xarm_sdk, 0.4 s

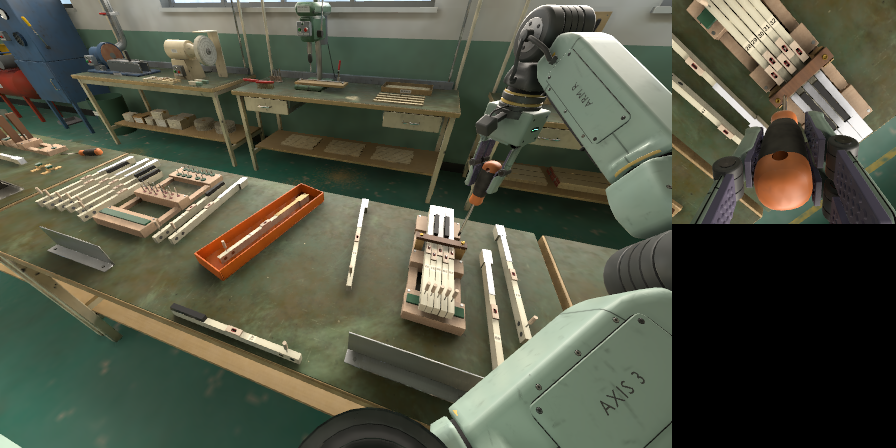R 775 -113 265, 0 0 -100, 68 73 0, 32. Base. Camera 235 29 539, 71 26 -66, 34 -94 0
arm.set_servo_cartesian([775.0, -112.8, 265.0, 179.9, -0.2, 137.2])
arm.set_gripper_position(225)
base.move(0.0, 0.0, 0.0)

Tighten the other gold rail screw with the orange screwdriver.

arm.set_servo_cartesian([775.1, -117.8, 258.0, 179.9, -0.2, 159.9])
arm.set_gripper_position(151)
base.move(0.1, 0.0, 0.0)
